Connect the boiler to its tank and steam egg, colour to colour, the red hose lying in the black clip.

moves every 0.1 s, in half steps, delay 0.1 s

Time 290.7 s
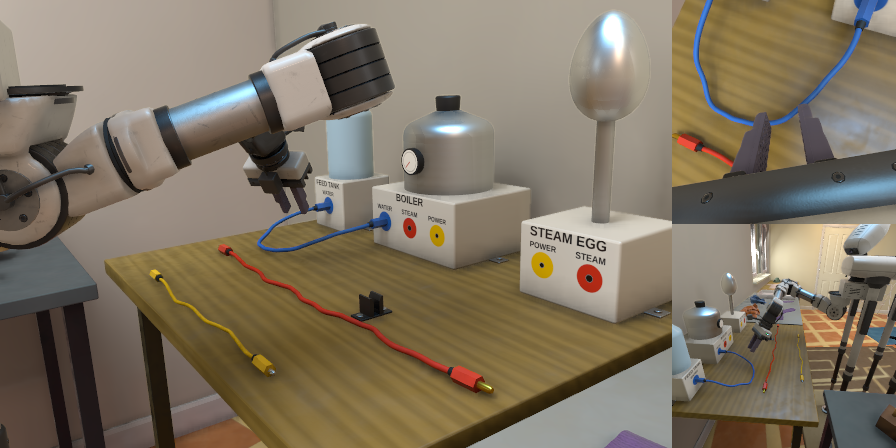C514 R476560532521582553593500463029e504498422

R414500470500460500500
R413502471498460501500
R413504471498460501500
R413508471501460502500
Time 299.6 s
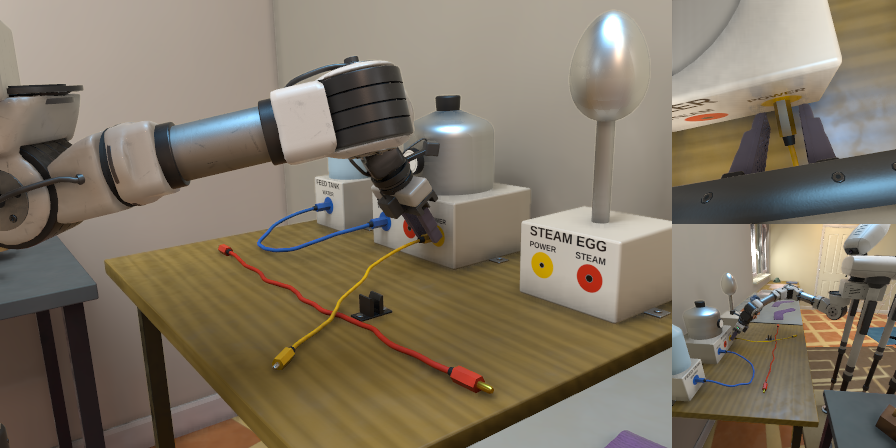C514 R540571515547583530554500416031e508508407

R498496497
R484470489
R468446475499498503500
R452448452493492511500
R444468431486486520500
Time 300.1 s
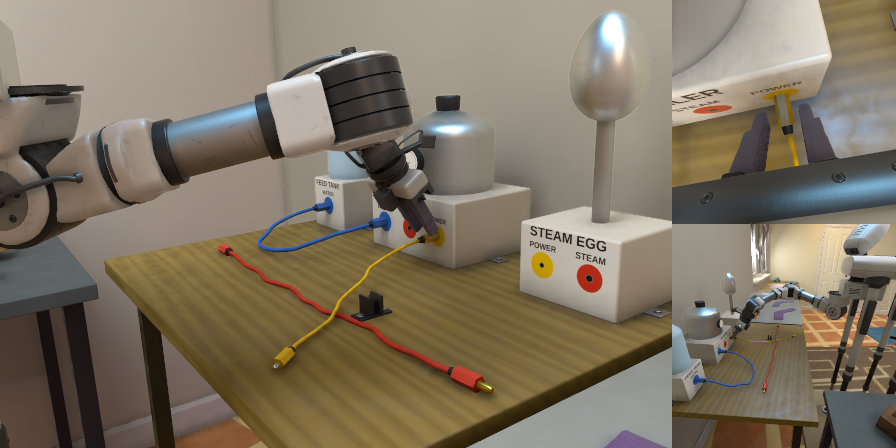C514 R536565512546583531555500416031e507505404

R443486420482482525500
R442496416480482526500
R441498414479480527500
R441500414477480528500
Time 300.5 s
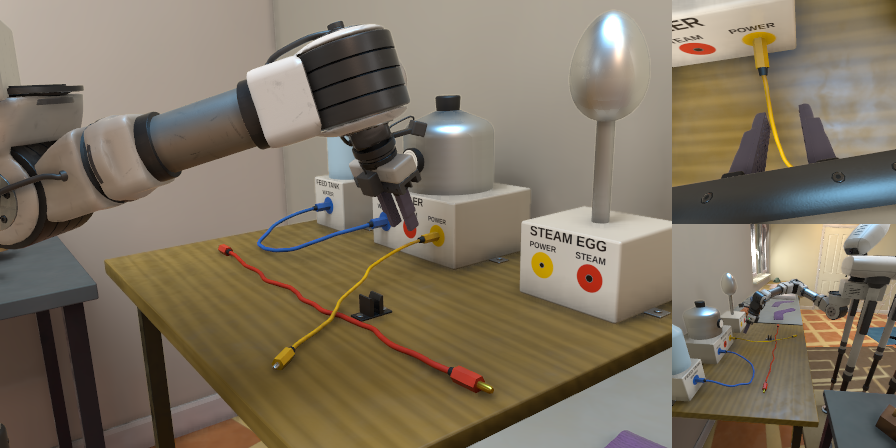C514 R525561497531592525563500423031e505501392

R441500414476480526500
R441500414475480524500
R443500413475480524500
R442500411475480524500
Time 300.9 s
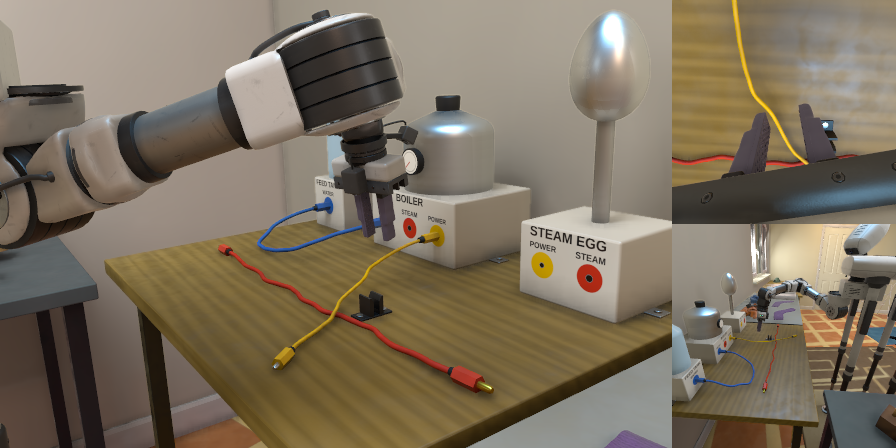C514 R513561479512599512574500432031e502499382

R444504410474480523500
R444506410473482521500
R445510412472482519500
R446514414472480519500
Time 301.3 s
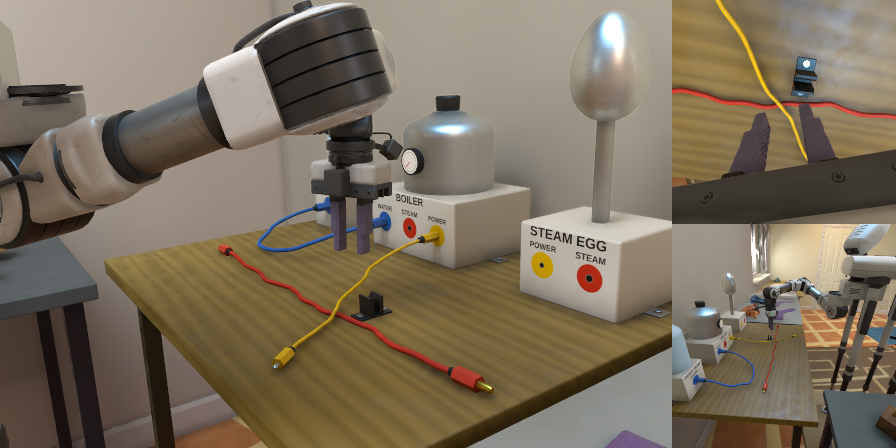C514 R502562461496600495582500443031e499498374

R450520416471480518500
R452526417473482516500
R454530420473484514500
R454534423473484514500
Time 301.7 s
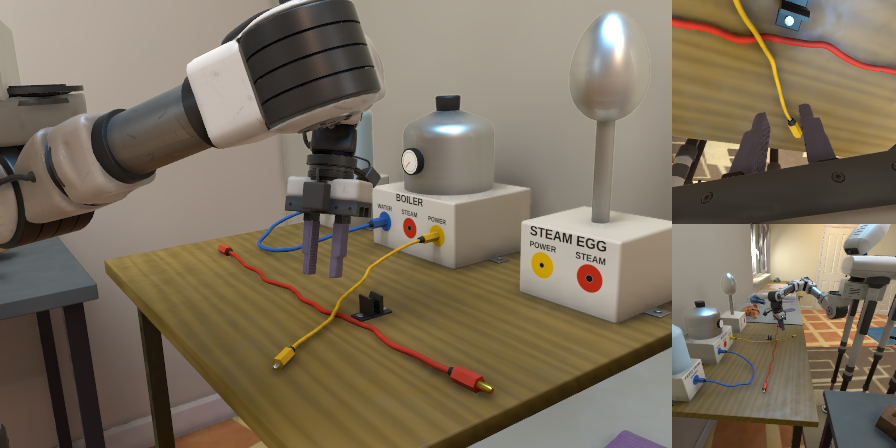C514 R492566444487596475589500454031e496497369

R455534425472484512500
R459532429474484511500
R475520454484490508500
hold
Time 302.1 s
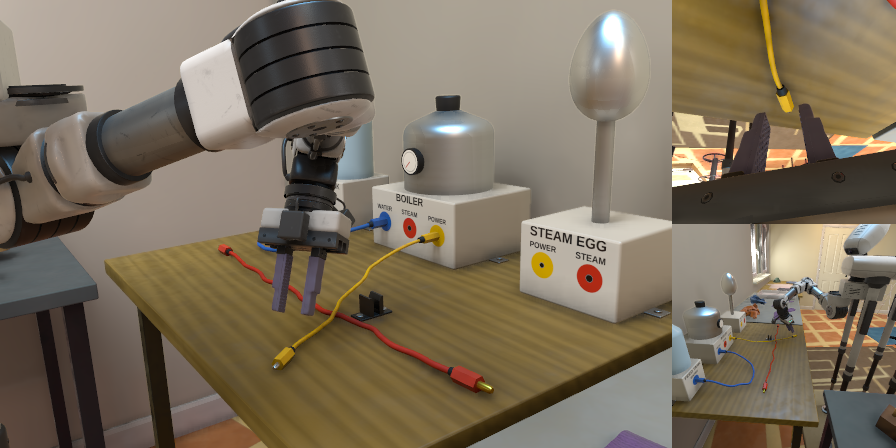C514 R483572428483588456593500464031e495498367

hold
hold
hold
R497518490
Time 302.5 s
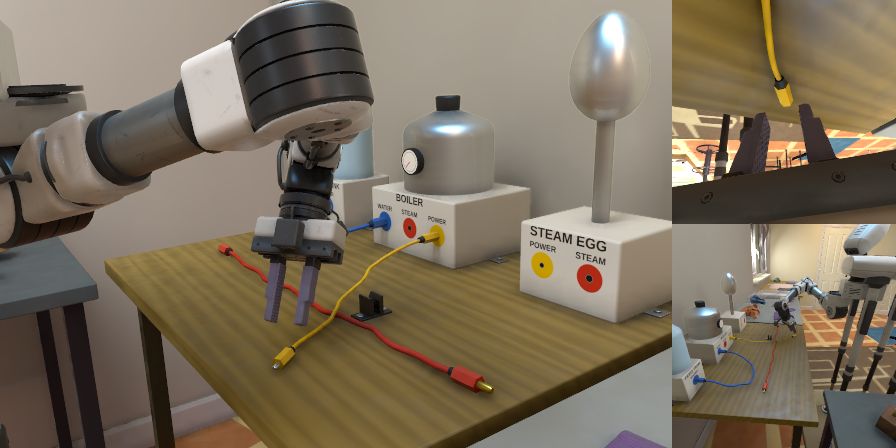C514 R482573426483586453594500466031e495498367

R494534483
R493542481
R496536486
R498532492
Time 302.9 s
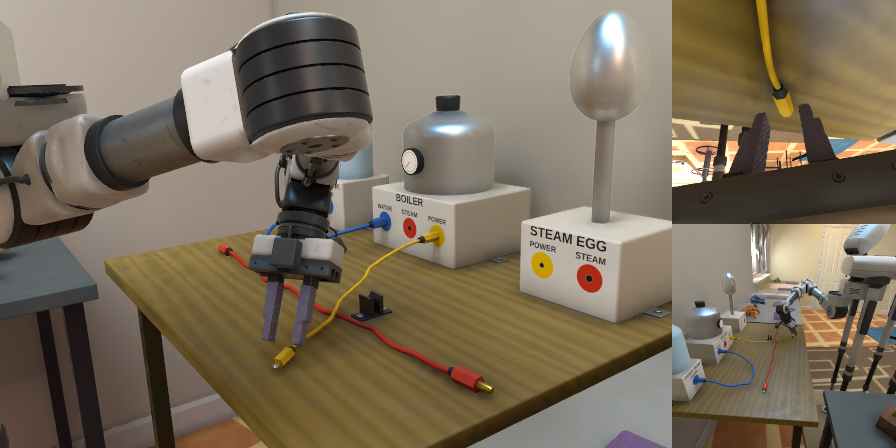C514 R481580423482586453594500466031e495501365

R501526497
R500516500
hold
hold
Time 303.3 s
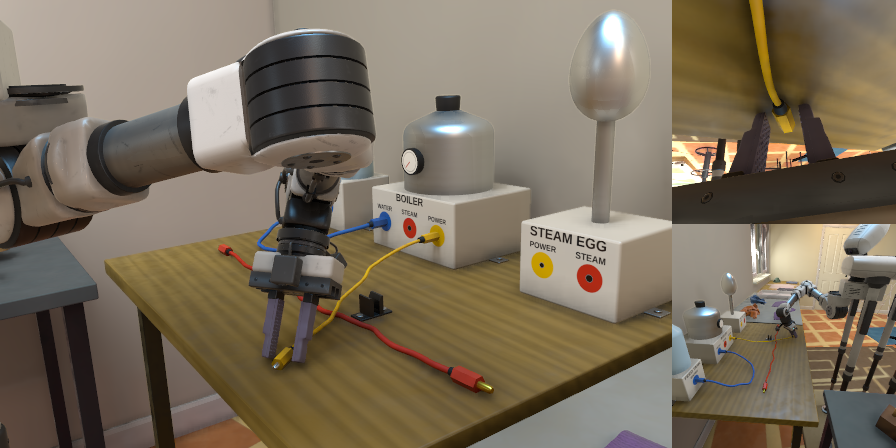C514 R481584423483586453594500466031e496504365

R500500500500500500469
hold
hold
hold
hold
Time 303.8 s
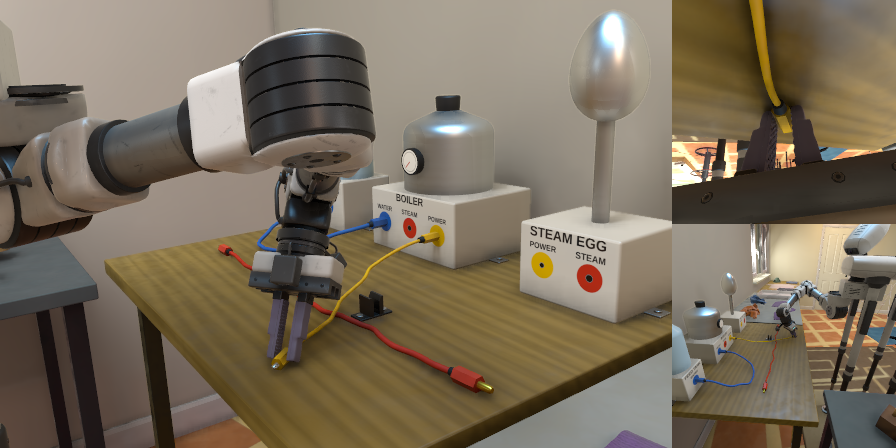C514 R481584423483586453594500466016e496504365

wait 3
R505466501500494500500e494488494
R515434505500488500500
R530424510502478499500
R542434515500466500500
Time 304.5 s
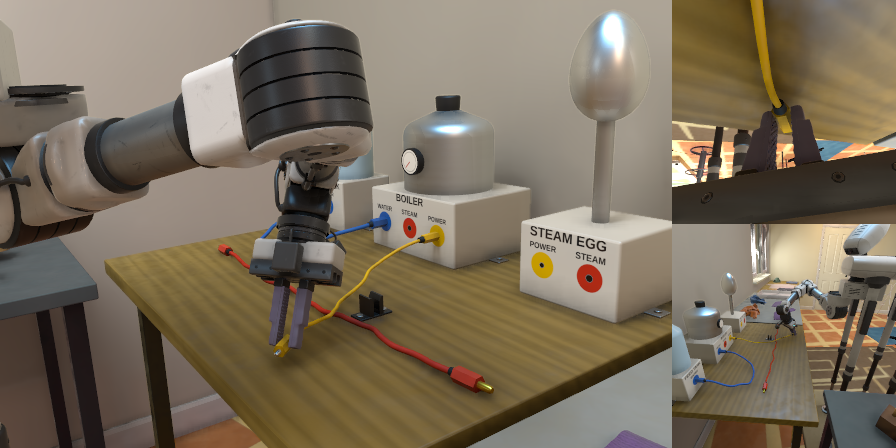C514 R482578423485587452595500469016e495501364

R548442518500460500500
R551446518500460500500
R551448518500460500500
R551450518500460500500
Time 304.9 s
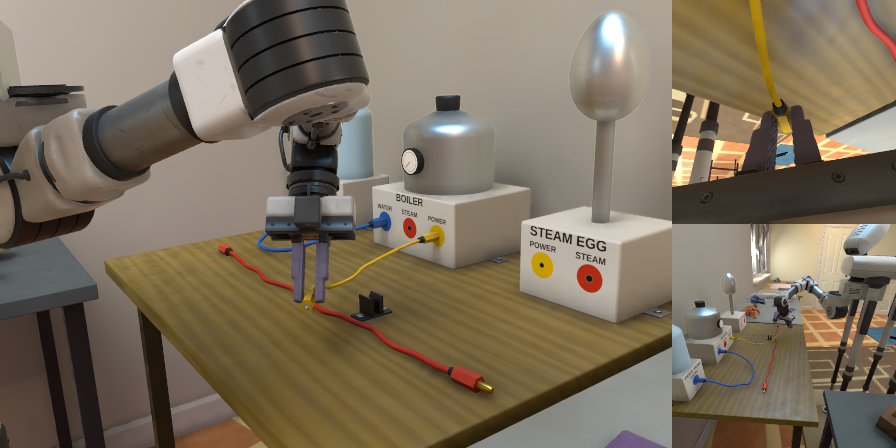C514 R491565426497587450600500494016e494495367

R551456518499458498500
R549460520499460498500
R550464521500460500500
R550470521500460500500
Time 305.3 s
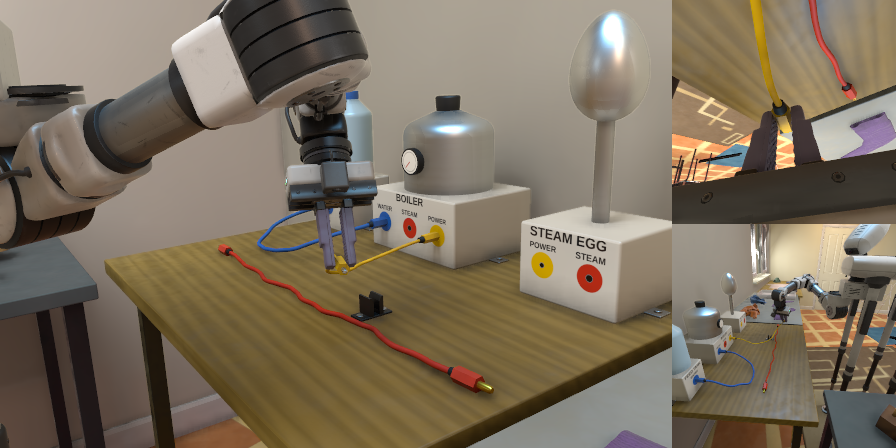C514 R501556430512586451597500523016e494492369

R550476521502458499500
R550480521502458499500
R550484521500460500500
R550488521500460500500
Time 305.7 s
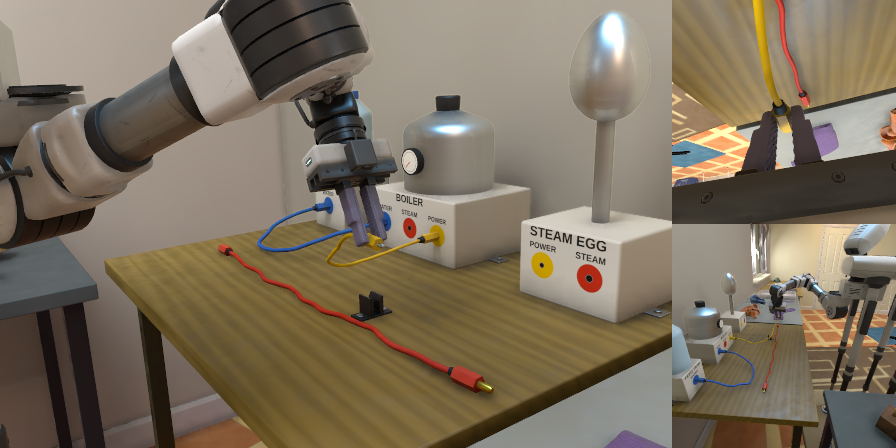C514 R511550435525587457586500550016e494491370

R548492522500460500500
R548494522502460499500
R548496522502460499500
R548500522502458499500
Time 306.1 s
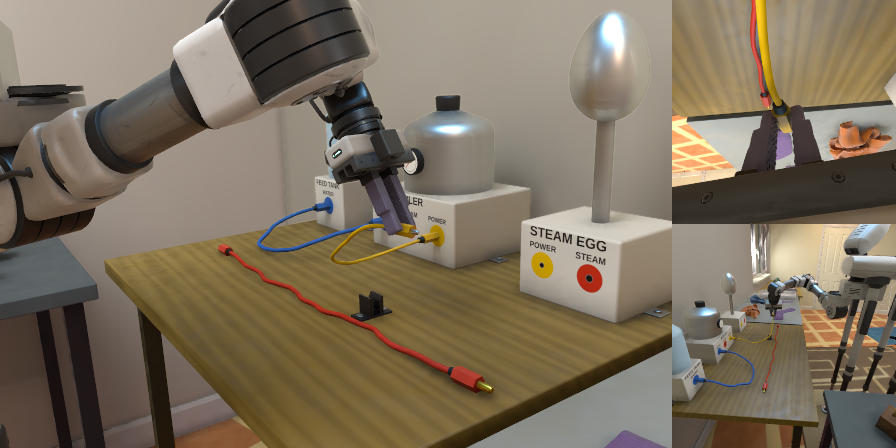C514 R521548440536587465569500572016e494492369

R547502523500458500500
R547506523500460500500
R547508523502460499500
R547512523502460499500
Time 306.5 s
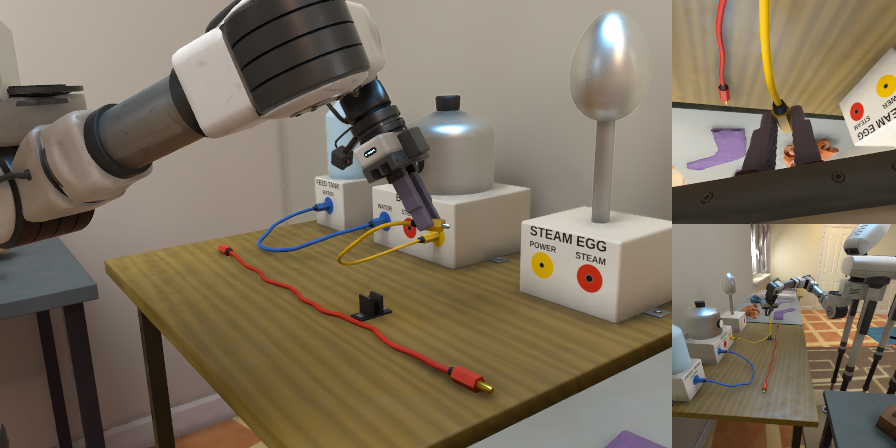C514 R531548444544587477545500589016e494494368

R547514523501458497500
R545518524500460500500
R545522524500460500500
R545524524502460499500
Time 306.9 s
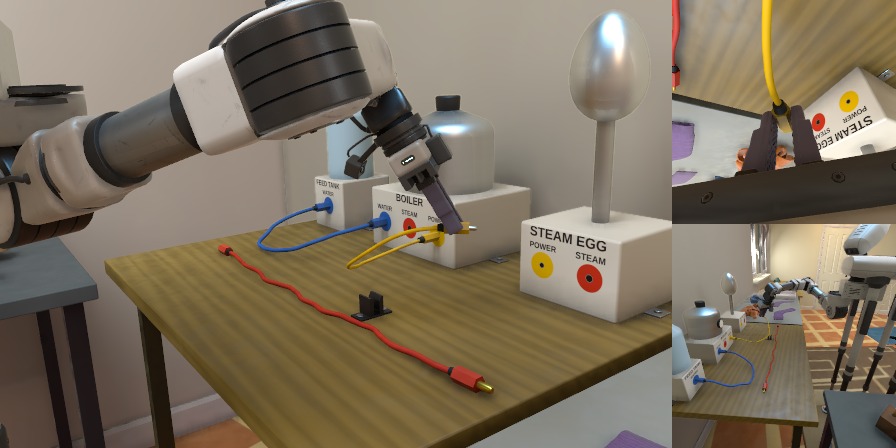C514 R541551449549586491518500598016e495499365

R545530524502458499500
R543534525502458499500
R543538525500460500500e509544495
R542542524500460500500
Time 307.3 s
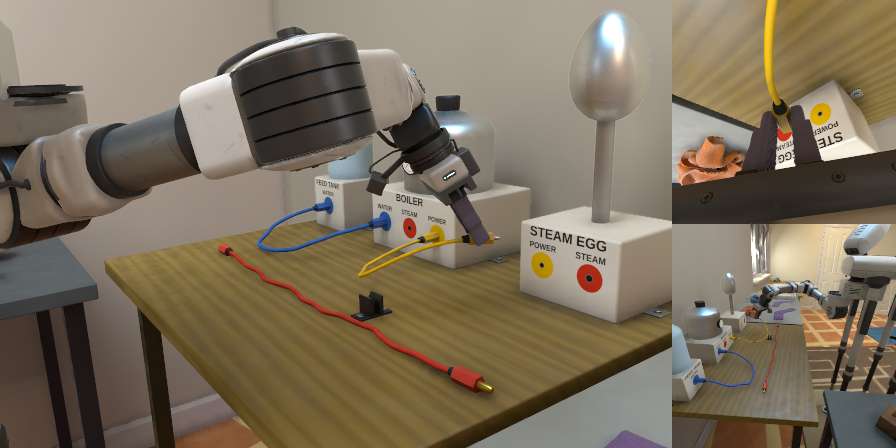C514 R550557454550586506489500599016e496505364

R543544525502460499500
R542544524502460499500
R542544524500458500500
R538540521500462500500
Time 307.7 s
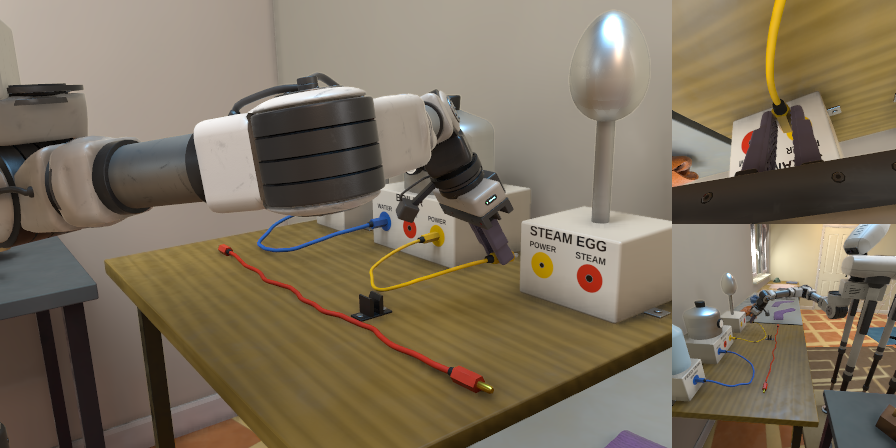C514 R559566459546586519462500592016e498514364

R524526513502476499500
R509510507502490499500
hold
hold
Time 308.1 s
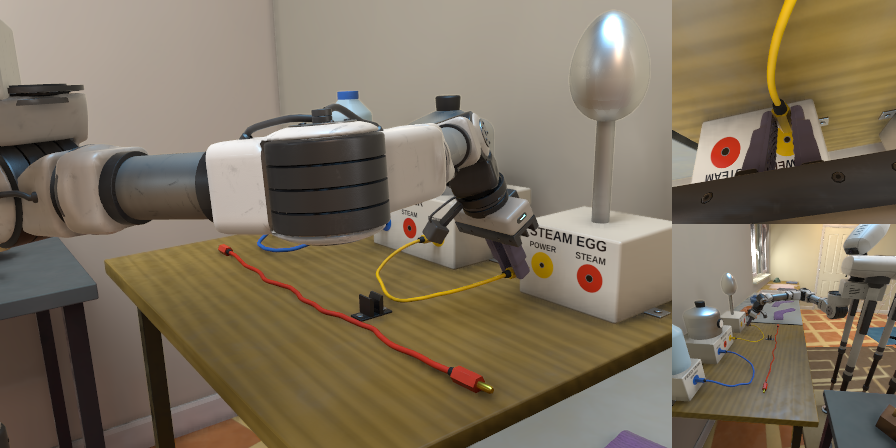C514 R564571462542586528445500584016e499519365

hold
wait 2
R514498501
R527498502498498501500
R526500505
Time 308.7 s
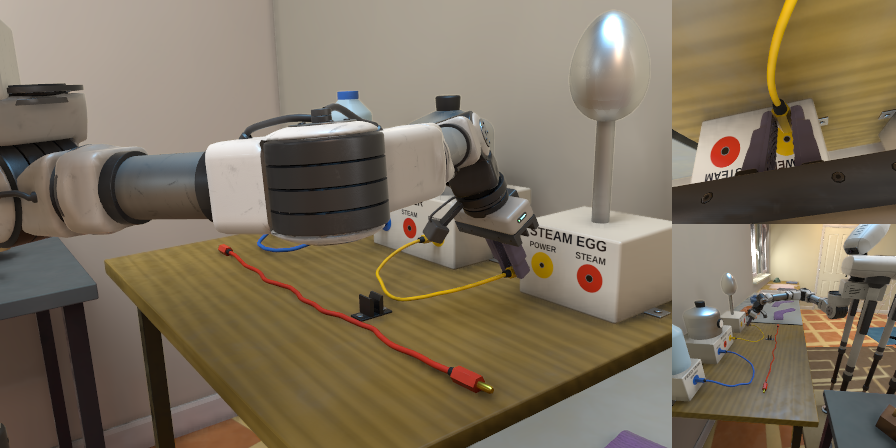C514 R565571462542586528445500584016e499519365

R519500508
R515500510
R516500511
R522500513
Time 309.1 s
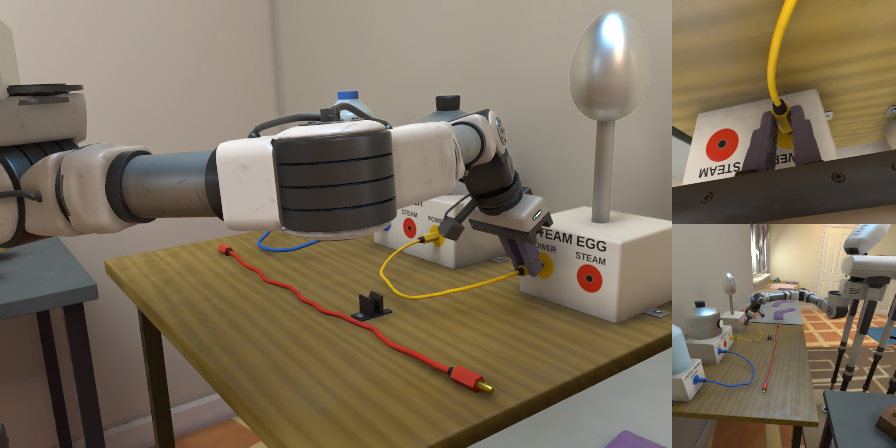C514 R569571464541587528444500583016e501519369

R525500515501500497500
R522500513501500497500
hold
hold
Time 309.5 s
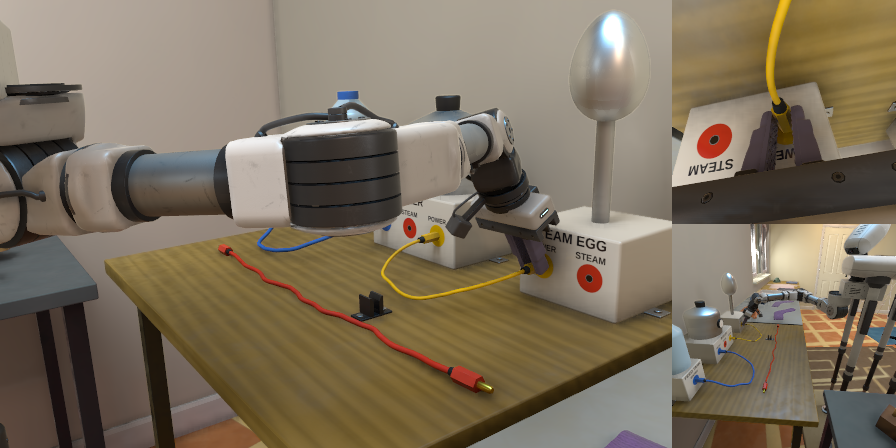C514 R572571466541587527444500583016e502519372

hold
R505500501
R499500498
R498500497
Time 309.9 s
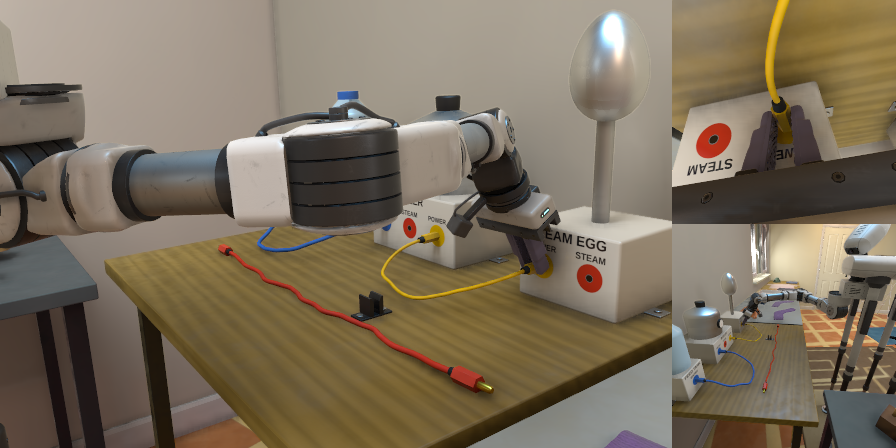C514 R572571466541587527444500583016e502519372

hold
hold
R499498498500500500515
hold
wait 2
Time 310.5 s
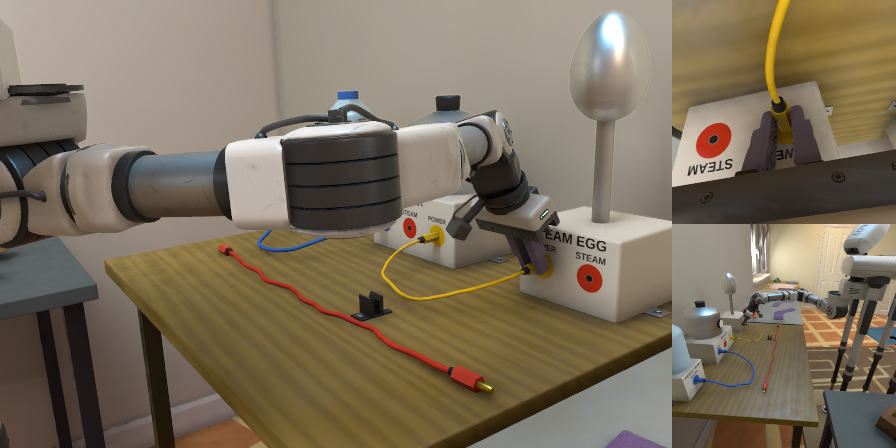C514 R572571466542586528444500583016e502520371

hold
hold
R491484493
R478454483500502500500
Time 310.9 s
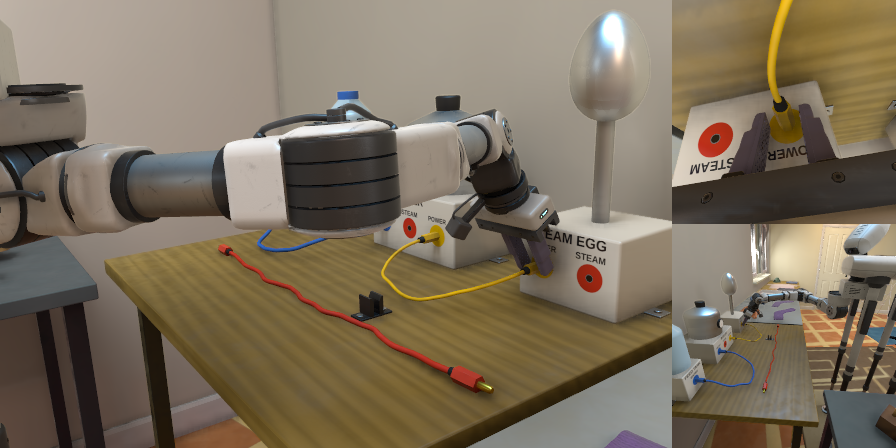C514 R572571466542586528444500583031e502519371

R468440470500512500500
R465454458498524501500
R467478452498534501503
R470492450500538500500e482482474
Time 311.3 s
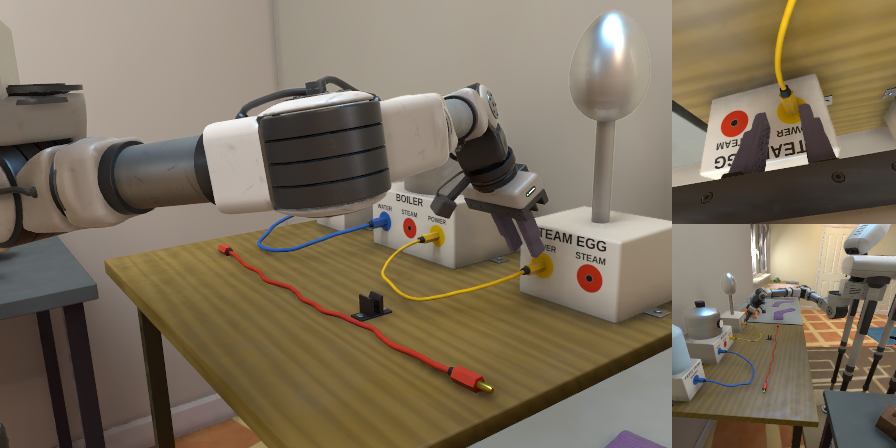C514 R567562460544586525451500587031e498513365

R470496450500540500500e484486477
R471496452501538502500e485488479
R471496452498538501500
R470498450498538501500
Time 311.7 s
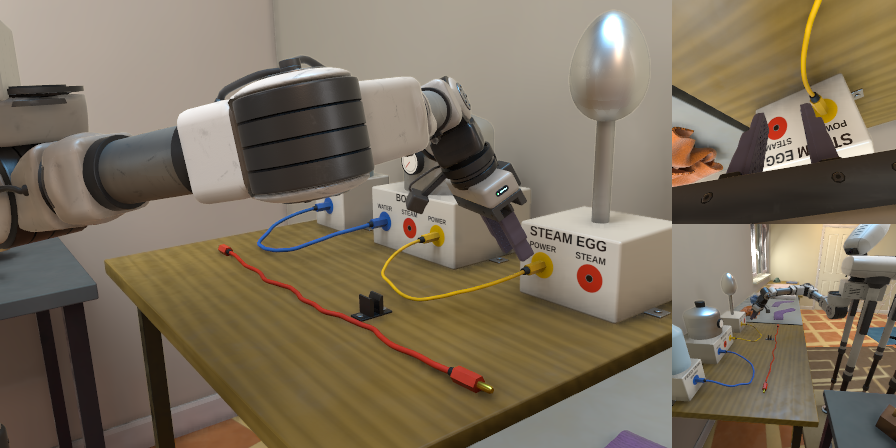C514 R560560450549586512477500597034e495509360

R470500450500540500500
R470500450500540500500
R470500450498540501500
R468500451498538501500
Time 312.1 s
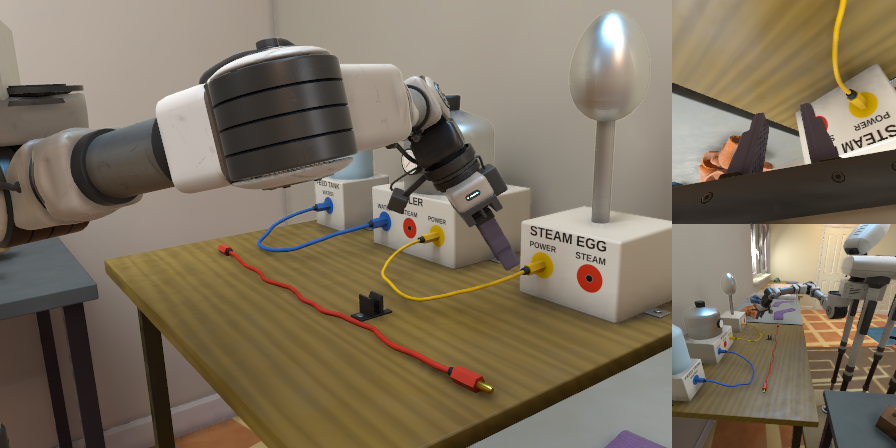C514 R554560440551586498504500600034e492506356

R468502451501538502500
R468504451501538502500
R468508451500538500500
R468514451498540501500e492500491
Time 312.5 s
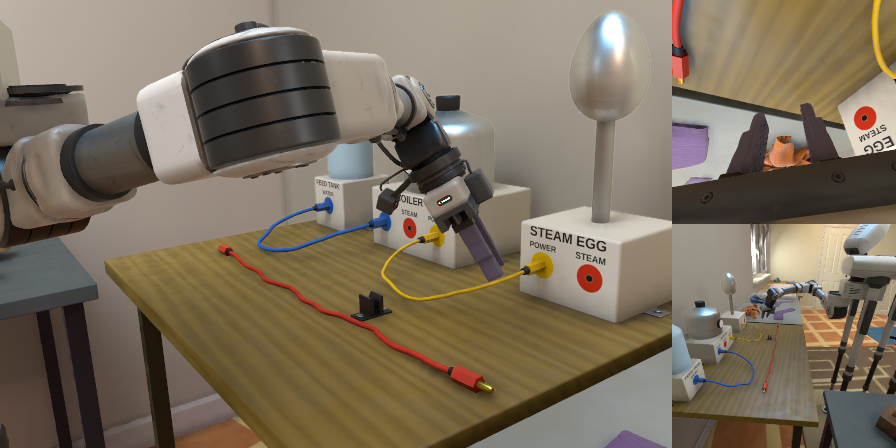C514 R548561430548587485531499595034e489503353

R467518452498540501500e493508488
R467522452498538501500
R466528451500538500500
R466534451500540500500
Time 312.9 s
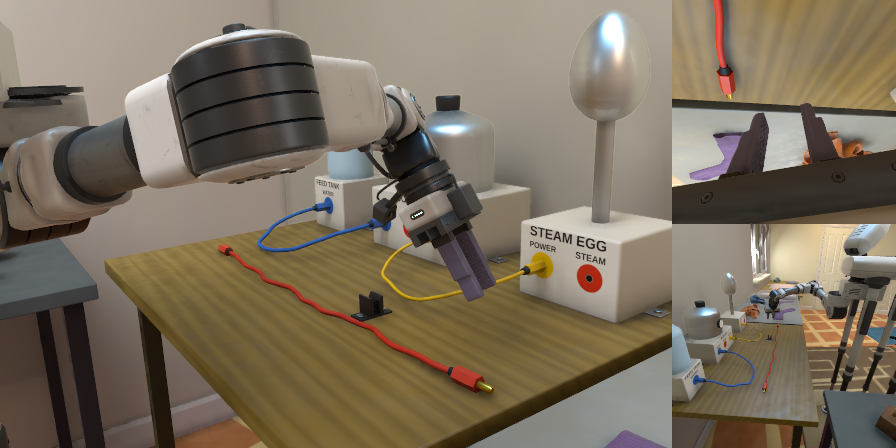C514 R541564420542586472556500583034e487504351

R467538452498540501500
R465540453498538501500
R473530463500530500500e491500489
R486516480500516500500e495492496
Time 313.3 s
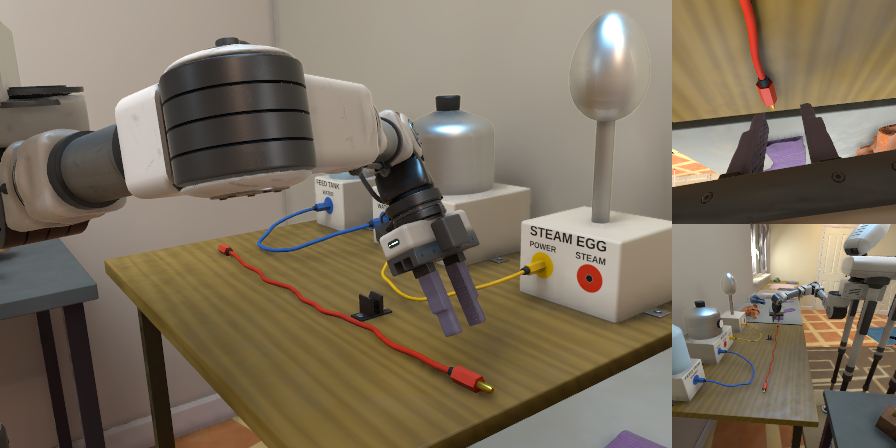C514 R534571410532586461577500564034e485507348

hold
hold
hold
R507524491501498502500
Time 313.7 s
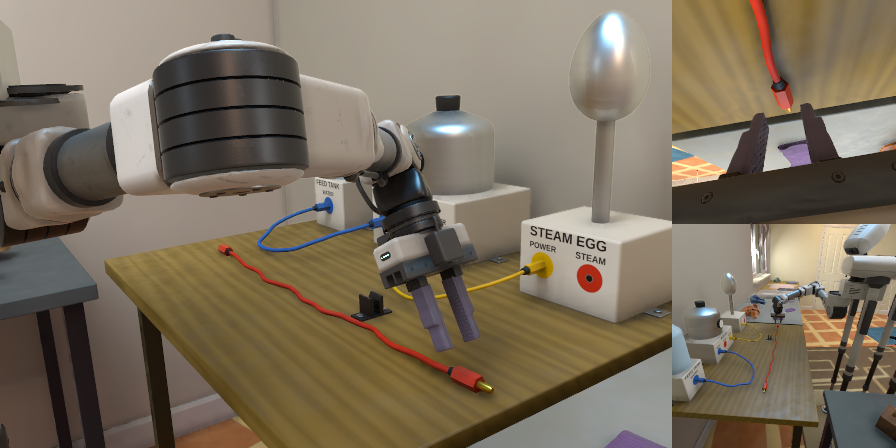C514 R533574407530586459581500559034e484506347

R512550481501496502500
R511556484
R505540492
R500522500
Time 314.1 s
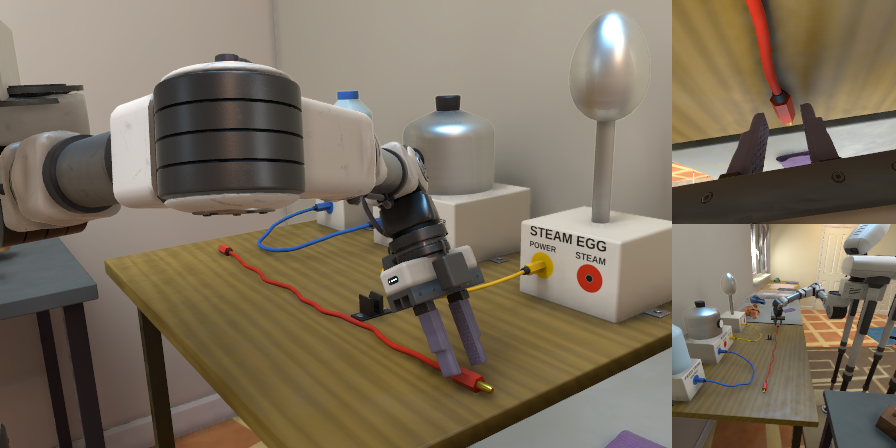C514 R535581405529587460580501560034e484509346

hold
hold
R500502500500498500467
hold
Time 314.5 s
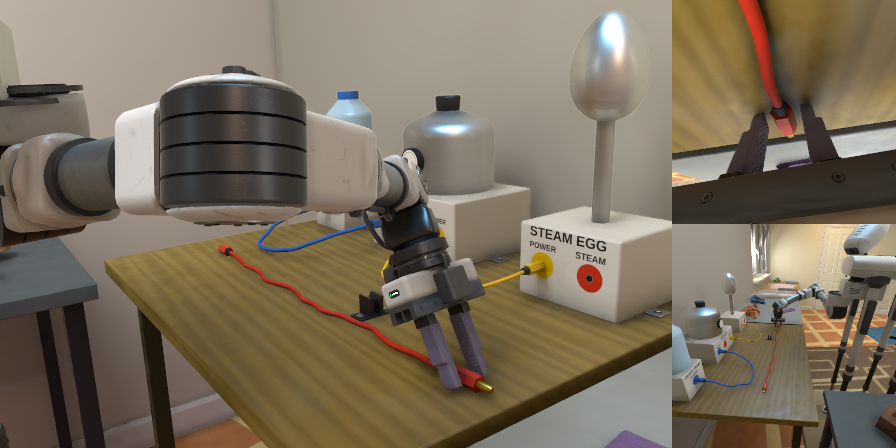C514 R535584405530587460580500560034e485511346

R500502500500500500500
hold
hold
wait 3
R507468503500494500500
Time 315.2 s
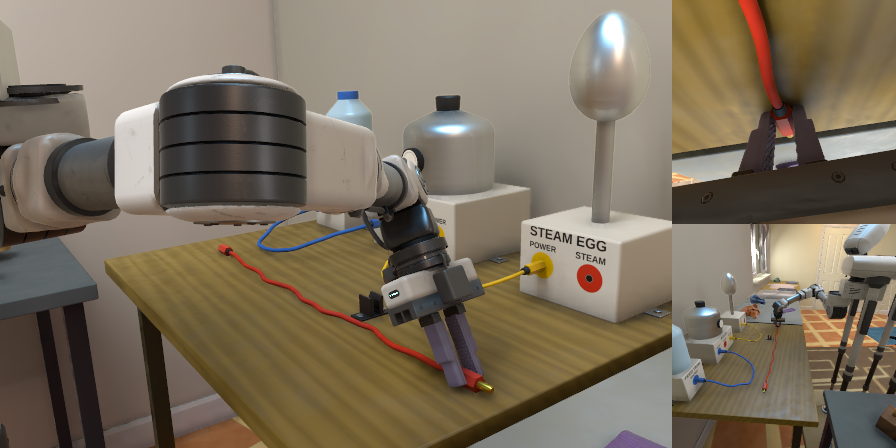C514 R535584405530587460580500560019e485511346

R512438509500488500500
R524432521500476500500
R534450529500466500500
R541464536500460500500e501488506
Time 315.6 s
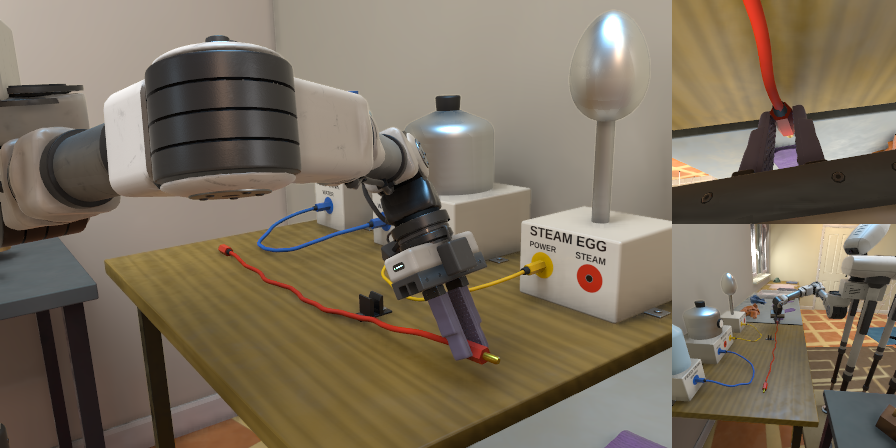C514 R537574407533587463574500567019e483505346

R541468536500460500500e502496503
R541474536500460500500
R541480536502458499500
R539486537502458499500
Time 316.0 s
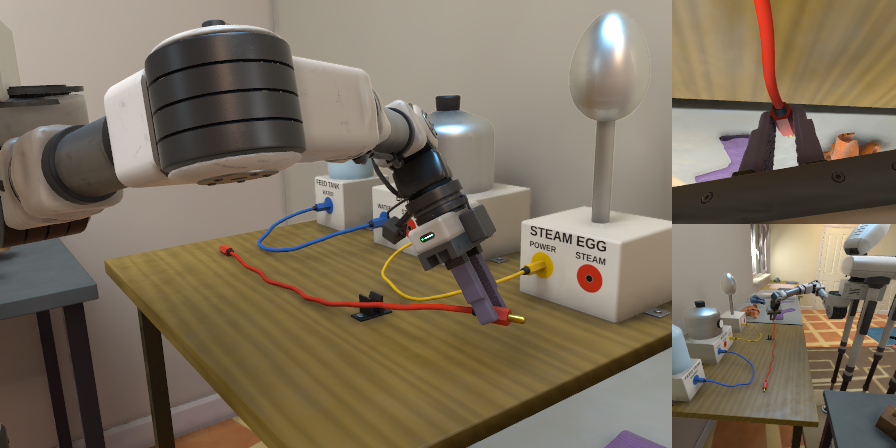C514 R545568414542587473553501585019e484504348

R539488537503460501500
R537492538500460500500
R537496538500458500500
R536500537500458500500
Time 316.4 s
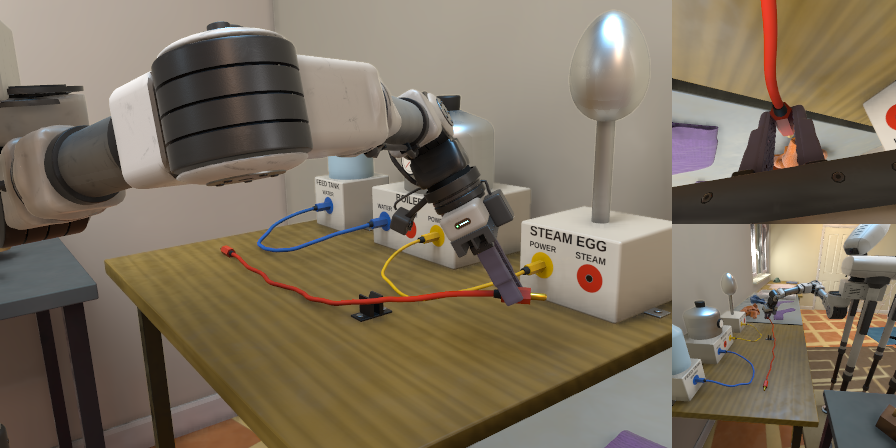C514 R553565422548587487526500597019e485504349

R538502536502460499500
R536506537502460499500
R534508538500458500500
R534510538500458500500
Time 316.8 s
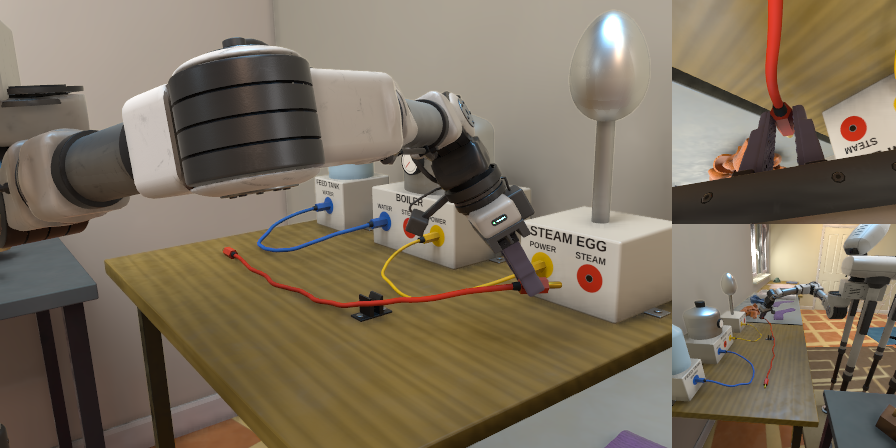C514 R560566430549587501497500600019e487507350

R536512537500460500500
R536516537500460500500
R534516538500458500500
R534518538502458499500
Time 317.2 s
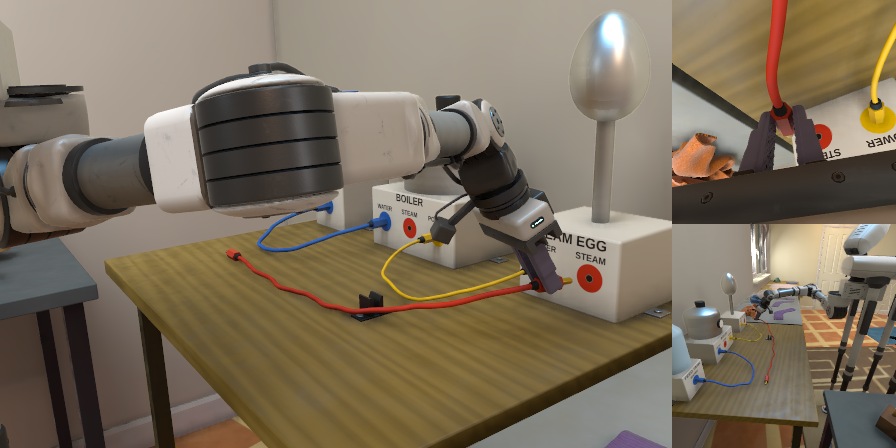C514 R568568437547587515468501595019e490511353

R531518535502462499500
R520512521500476500500
R508504509
R500500500500498500500
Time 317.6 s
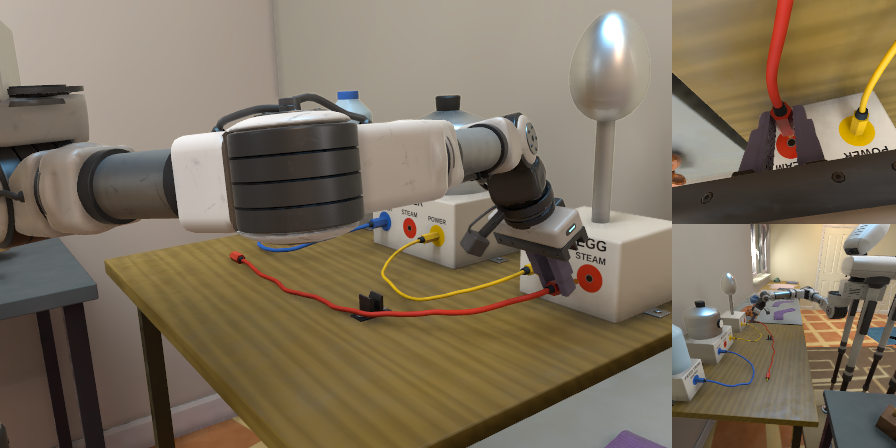C514 R574572444541587526446500584019e494517357

hold
hold
R514500503
R525500506
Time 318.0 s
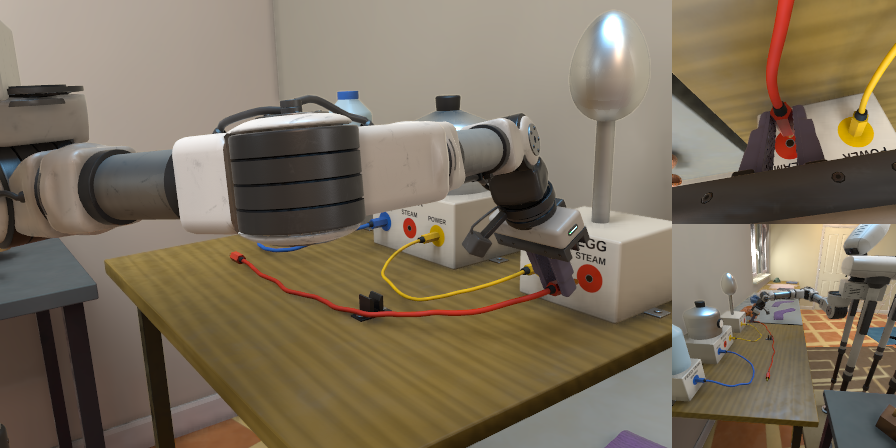C514 R574572444541587527445500584019e494517357

R524500509500498500500
R517500509
R513498506
R514500508
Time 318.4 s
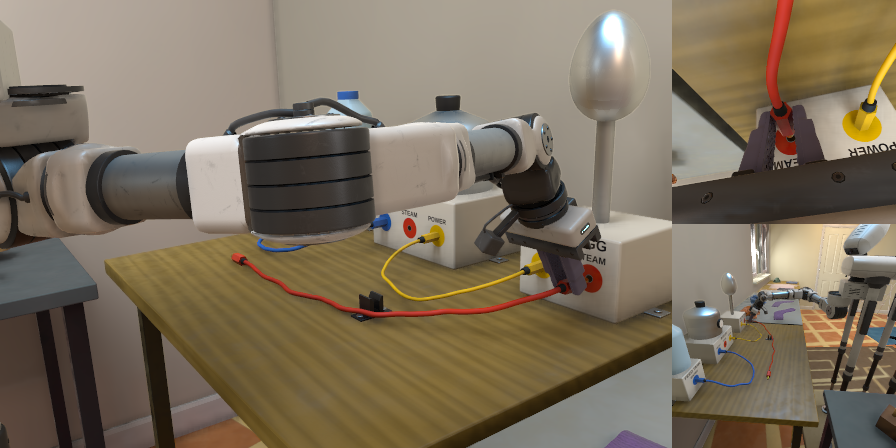C514 R578572445541587527445500583019e496518360

R516500511
R523500514
R525500515
R526500517
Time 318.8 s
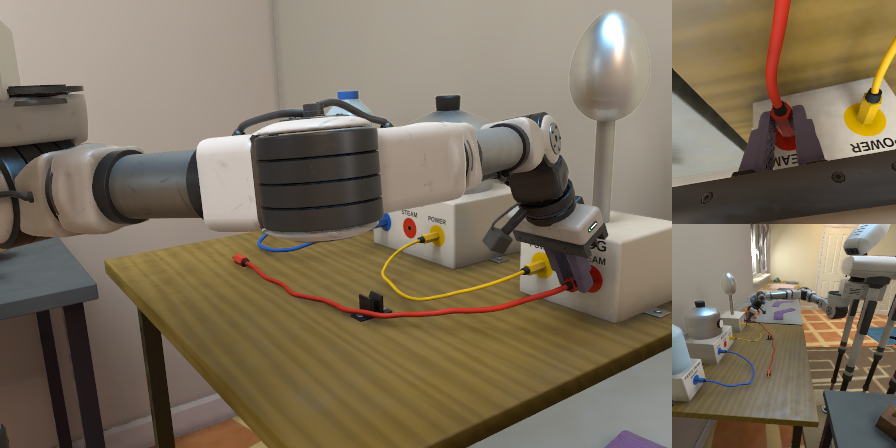C514 R581572448541587527444500583019e498518363

R521500511
hold
hold
hold
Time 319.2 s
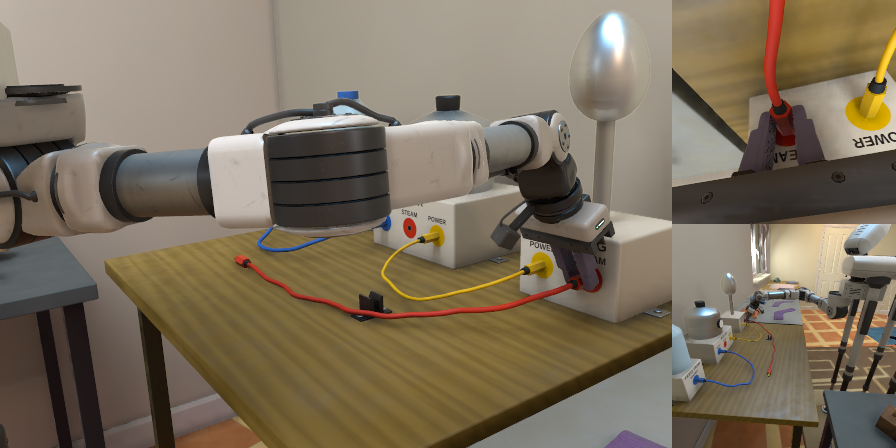C514 R583572449539588526445500583019e499518366

R505500501
R499500498
R498500497
hold
R499498498
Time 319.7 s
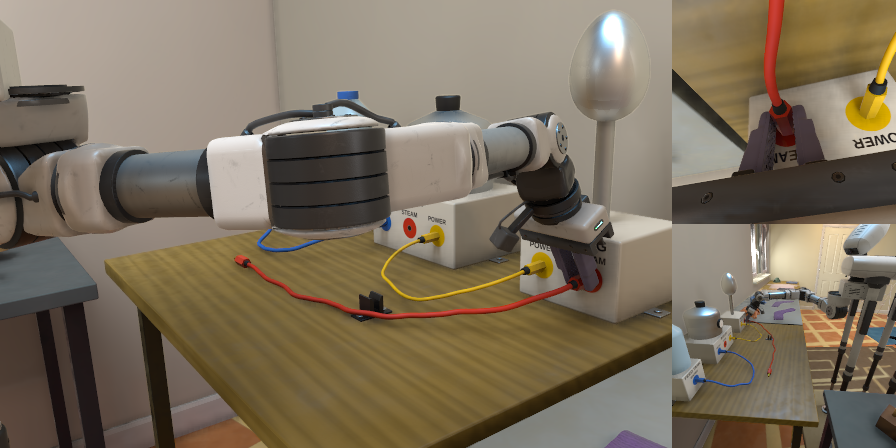C514 R583572449541587527444500583019e499518365

hold
R499498498500500500515
hold
hold
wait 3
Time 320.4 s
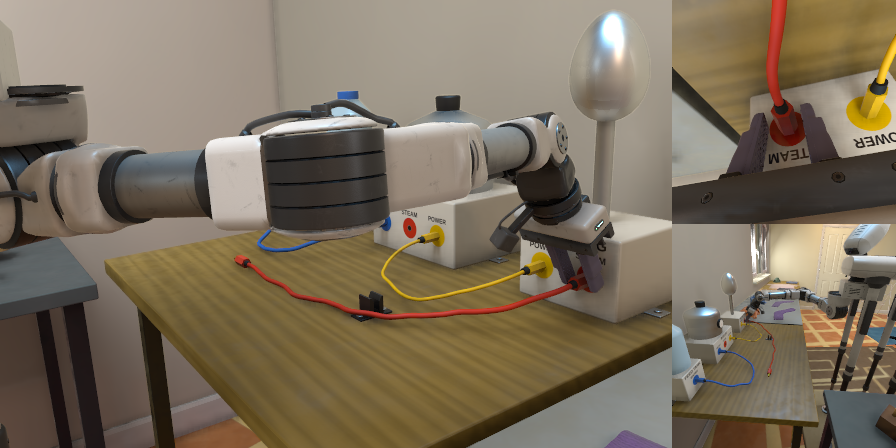C514 R583572449541587527445500583034e499518365

R497496499
R484468493498502501500
R464442491499504503500
R439444507496514509500
R420470530491524517500e500454516
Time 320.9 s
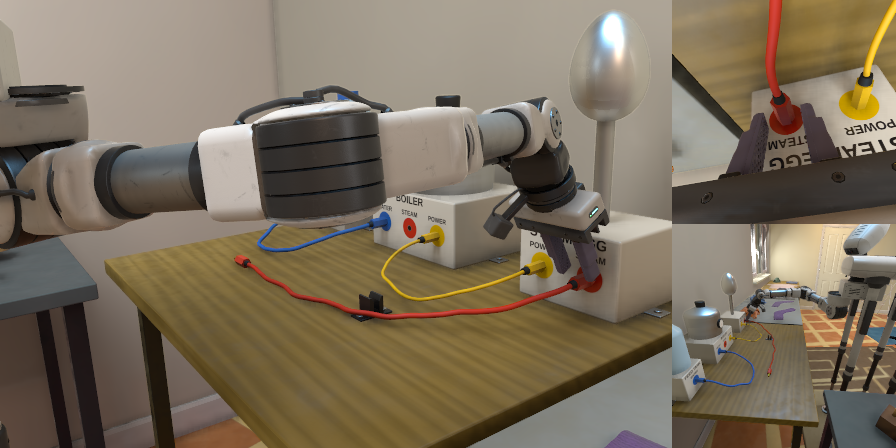C514 R580566448541588526446500584034e497514363

R410490547489530521500e513462537
R408498553489532521500
R408496553490534522500
R408498553491534524500
